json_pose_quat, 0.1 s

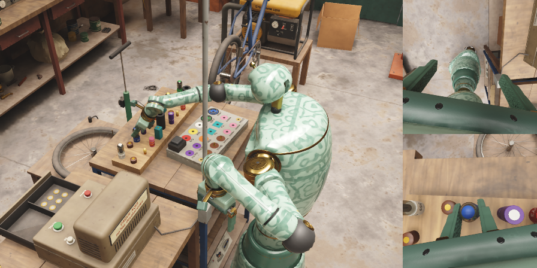R 716 -119 84, 54 7 -84, 13 -99 0, 28. L 153 452 334, 0 -1 -100, 90 -43 0, 110. Base. Camera -83 1302 1390, 24 -73 -64, -95 -31 0
{"right": {"position": [0.716, -0.119, 0.084], "rotation": [0.020, -0.957, -0.061, -0.283], "gripper": 0.028}, "left": {"position": [0.153, 0.452, 0.334], "rotation": [0.003, 0.847, 0.532, -0.001], "gripper": 0.110}, "base": [0.000, 0.000, 0.000]}

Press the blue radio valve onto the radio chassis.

{"right": {"position": [0.716, -0.119, 0.087], "gripper": 0.001}, "left": {"position": [0.152, 0.452, 0.334]}}
